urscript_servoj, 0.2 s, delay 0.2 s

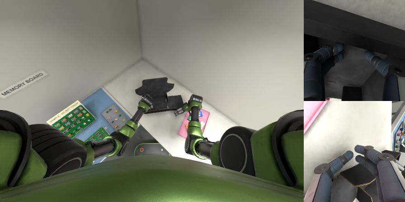R joints 16 3 79 4 -85 -126, 421 -225 33, -24 67 -70, -24 66 71, 2, tips 0 -10 146, 12 9 146, -12 9 147. L joints -27 6 76 -27 -51 -119, 518 16 20, 3 -18 -98, 95 32 -3, 41, tips 0 29 145, 12 -29 146, -12 -29 147. Torso joints 813. Base. Head 0 63. Camera 92 -1 939, 45 0 -89, 0 -100 0
servoj([0.2758, 0.0536, 1.3858, 0.0767, -1.4916, -2.1945]) # right
rq_move(250) # right
set_thumb([0.000, -0.010, 0.146]) # right
set_index([0.012, 0.009, 0.146]) # right
set_middle([-0.012, 0.009, 0.147]) # right
servoj([-0.4758, 0.1031, 1.3305, -0.4724, -0.8878, -2.0737]) # left
rq_move(172) # left
set_thumb([0.000, 0.029, 0.145]) # left
set_index([0.012, -0.029, 0.146]) # left
set_middle([-0.012, -0.029, 0.147]) # left
set_torso([0.813])
set_base([0.000, 0.000, 0.0000])
set_head([-0.0011, 1.0993])

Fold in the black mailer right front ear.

servoj([0.2732, 0.0697, 1.3678, 0.0730, -1.4887, -2.1830]) # right
set_thumb([0.000, -0.011, 0.146]) # right
set_index([0.012, 0.010, 0.147]) # right
servoj([-0.4737, 0.1064, 1.3038, -0.4741, -0.8726, -2.0632]) # left
rq_move(169) # left
set_thumb([0.000, 0.031, 0.146]) # left
set_index([0.012, -0.029, 0.148]) # left
set_middle([-0.012, -0.029, 0.146]) # left
set_torso([0.812])
set_base([0.000, 0.000, -0.0002])
set_head([0.0015, 1.0991])
